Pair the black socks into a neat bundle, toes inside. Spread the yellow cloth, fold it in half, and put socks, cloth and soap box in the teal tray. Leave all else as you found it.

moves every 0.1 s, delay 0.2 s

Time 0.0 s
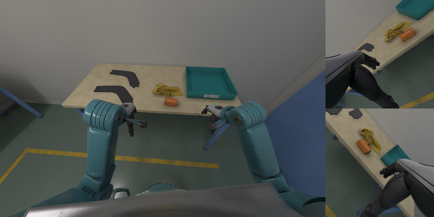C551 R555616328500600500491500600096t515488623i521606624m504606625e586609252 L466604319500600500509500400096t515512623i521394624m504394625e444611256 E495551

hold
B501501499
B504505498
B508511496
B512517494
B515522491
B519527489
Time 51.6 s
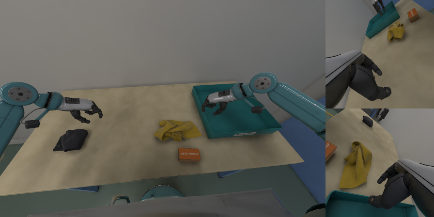C551 R556606335497600501406497534023t515521624i515574625m507544574e622567272 L421603323503600502414503449022t515479624i515427625m506457574e380583249 E495551

hold
R494502496500507500500t500502500i500498500
R488503491500514500500t501506499i501494499m500500498
R486504488500517500500t500502500i500498500m499500500
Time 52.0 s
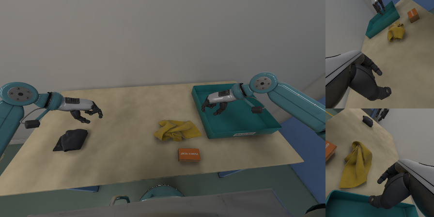C551 R555606335498600501407497537023t515521624i515573625m507544574e622567272 L421603323502600502414503449022t515479624i515427625m506457574e380583249 E495551

R486504489500518500500t500499500i500501500
R485504489500518500500m500500501
R485505489500517500500i500501500
R487507490500517500500
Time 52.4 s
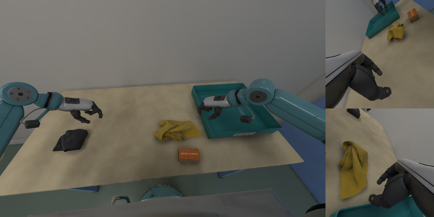C551 R548608330498600502420498560021t515522624i515572625m506544574e623568269 L421603323503600502414503449022t515479624i515427625m506457574e380583249 E495551

R489510491500517500500
R491513493500517501500
R494516495500517501500
R497518497500518500500
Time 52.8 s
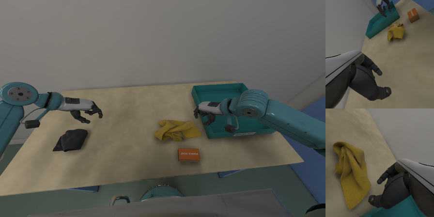C551 R544612326498600502437497578021t515522624i515572625m506544574e621573268 L421603323503600502414503449022t515479624i515427625m506457574e380583249 E495551

R499518499500517500500
R501518500500512500500
R502518500500508499500
R501512500
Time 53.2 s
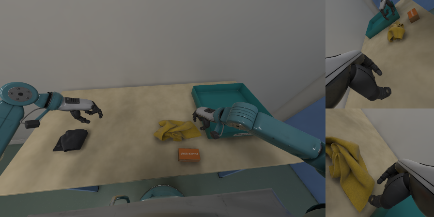C551 R543619326498600502457497590021t515522624i515572625m506544574e617580266 L421603323503600502414503449022t515479624i515427625m506457574e380583249 E495551

R500504500500501500500
hold
hold
R500513500500499500500
R499526500500498500500
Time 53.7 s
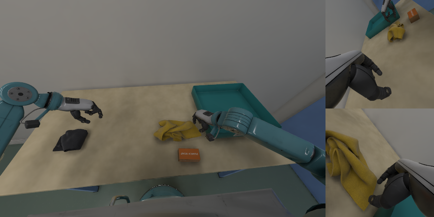C551 R543622326499600502460497592021t515522624i515572625m506544574e616582265 L421603323502600502414503449022t515479624i515427625m506457574e380583249 E495551

R499528499500498500500
R500521500t500502500i500498500
R500512501500499500500t500504500i500496500
R499504502
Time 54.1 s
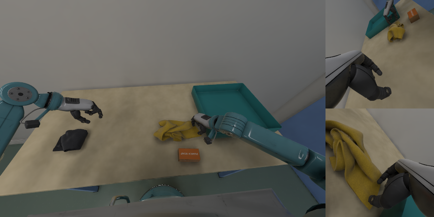C551 R543632325499600502458498591021t515522624i515572625m506544574e615585262 L421603323502600502414503449022t515479624i515427625m506457574e380583249 E495551

R499501502t500504500i500496500
R499501502t500504500i500496500
R499501502i500496500
R499501503t500504500i500496500
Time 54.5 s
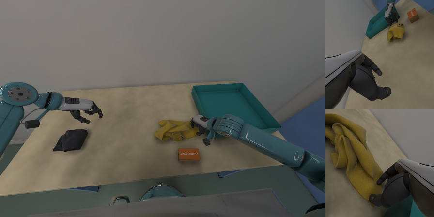C551 R543633326499600502458497591016t515525624i515568625m506544574e615585263 L421603323502600502414503449022t515479624i515427625m506457574e380583249 E495551

R499501503t500504500i500495500
R499501502t500504500i500496500
R499502502t500504500i500496500
R499502502t500504500i500495500
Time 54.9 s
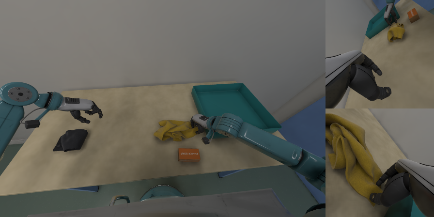C551 R542633328499600502458497591010t515529624i516563625m506544574e614586263 L421603323502600502414503449022t515479624i515427625m506457574e380583249 E495551

R499501502t500504500i500495500
R499501502t500505500i501495500
R499502503t500506500i501494500
R499502503t500502500i501493500
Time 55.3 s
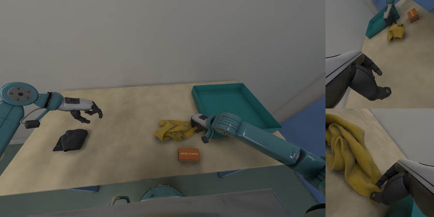C551 R542633328499600502458497591006t515530625i516559626m506544574e613586264 L421603323502600502414503449022t515479624i515427625m506457574e380583249 E495551

Rt500502499i501493499
Ri501492498
Rt500505499
Rt501514497i502487496m500500499
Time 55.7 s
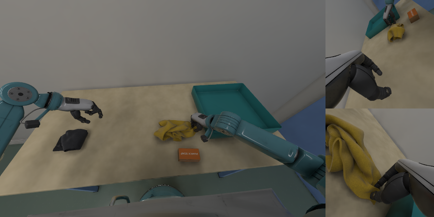C551 R541633329499600502458497591005t515530625i516555626m506544574e613587265 L421603323503600502414503449022t515479624i515427625m506457574e380583249 E495551

Rt502524492i504479491m500500497
R500501499t503530488i505473486
R500495500i505474487m500500497
R500489500m500500497
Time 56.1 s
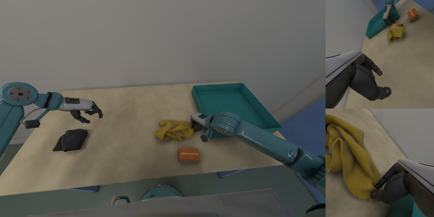C551 R541633329499600502458497591000t516534625i517551625m506544572e613587265 L421603323503600502414503449022t515479624i515427625m506457574e380583249 E495551

R500485500m500500497
R500486499m500500497
R500491500t502527489m500500497
Ri505474487m500500497
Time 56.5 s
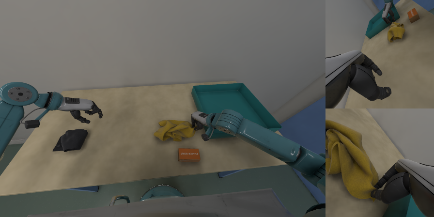C551 R541629329499600502458498591000t516534624i517551625m506544569e614585266 L421603323503600502414503449022t515479624i515427625m506457574e380583249 E495551

Rm500500497
R500500500t502528489m500500497
R500498500m500501498 L502500501500501500500
R502488500m500501498 L512501506500504500500
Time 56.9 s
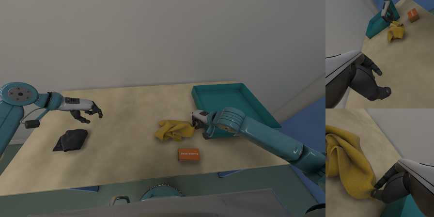C551 R541627329499600502458498591000t516534624i517551625m506544565e614585266 L421603323502600502414503449022t515479624i515427625m506457574e380583249 E495551

R504478501i505473486 L524503511500508500500
R509472501 L533504515500511500500
R514471502 L536504517500512500500
R521475502 L537504517500513500500
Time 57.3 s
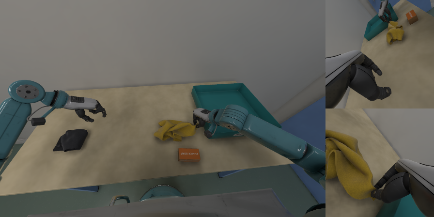C551 R543621329499600502458497591000t516535625i517551626m506545563e616581267 L428604326503600501410503457022t515479624i515427625m506457574e385584257 E495551

R527481502 L537504517500513500500
R531489502 L537504517500512500500
R532494503 L535504516501511500500
R528497503 L529503514501510500500
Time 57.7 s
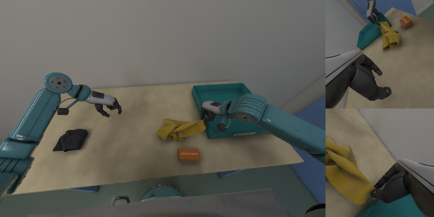C551 R552611330499600502458497591000t516535625i517551626m506545563e624570264 L443606333503600500403503475022t515479624i515427625m506457574e396585271 E495551

R521498502 L522503510500508500500
R511499501 L512502506
R504500500 L504500502
hold
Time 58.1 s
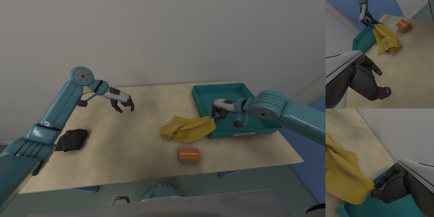C551 R563610331499600502458498591000t516535625i517551626m506545563e629562260 L455608339502600500401502488022t515479624i515427625m506457574e404584278 E495551

hold
hold
hold
hold
